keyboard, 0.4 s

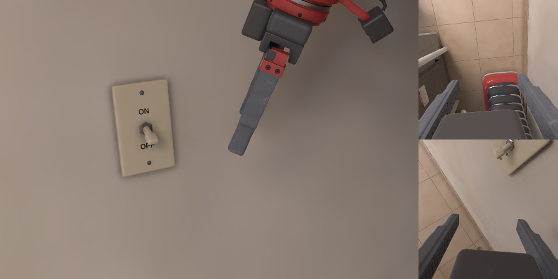R 31 129 538, -38 88 28, 20 -22 96, 80. L 175 54 275, 0 100 0, -45 0 90, 80. Camera 1291, -2 26 97, 100 7 0

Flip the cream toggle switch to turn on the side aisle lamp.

R> a22 f2 s4 e10 j12
